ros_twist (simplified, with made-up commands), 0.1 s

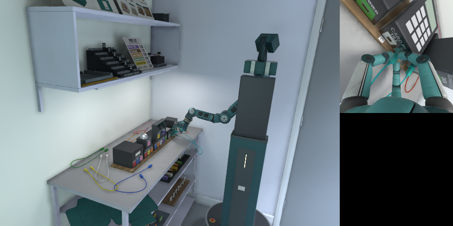R 35 608 894, 10 67 -73, 90 26 36, 14, tips 0 -16 152, 11 6 150, -15 9 152. Base. Camera -1760 -88 1671, 88 37 -30, 39 -92 4

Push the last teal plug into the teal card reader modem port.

twist: {linear: {x: 0.003, y: 0.003, z: -0.002}, angular: {x: 0.04, y: -0.02, z: 0.16}}
gripper: {position: 0.000}
thumb: {thumb_x: 0.000, thumb_y: 0.000, thumb_z: 0.000}
index: {index_x: -0.014, index_y: -0.004, index_z: -0.006}
middle: {middle_x: 0.013, middle_y: -0.009, middle_z: -0.006}
cmd_vel: {linear: {x: 0.000, y: 0.000}, angular: {z: 0.00}}
